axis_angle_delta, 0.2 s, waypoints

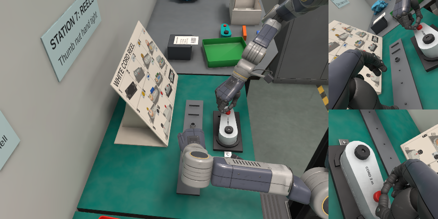R 334 -71 67, -1 0 -100, 77 64 0, 0, tips 17 39 105, 19 53 106, 7 44 69, -10 41 60, -21 40 54. L 453 166 121, 4 -34 -94, -9 94 -34, 65, tips 15 -7 125, 24 -87 126, 7 -86 125, -10 -40 66, -21 -39 60. Base. Camera 459 691 794, 12 -72 -69, -99 -10 -6

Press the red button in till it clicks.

right position: 0.0 0.0 2.1; rotation: 1.00 -0.07 -0.02 0.6; gripper: 0.5; thumb: 0.0 -0.6 0.2; index: -0.2 0.8 0.2; middle: 0.0 -0.1 0.5; ring: 0.0 -0.1 0.5; little: 0.0 -0.1 0.3
left position: -0.1 0.0 0.0; rotation: 0.09 -1.00 -0.03 0.1; gripper: 6.5; thumb: 0.0 0.0 0.0; index: 0.0 0.0 0.0; middle: 0.0 0.0 0.0; ring: 0.0 0.0 -0.1; little: 0.0 -0.1 -0.1
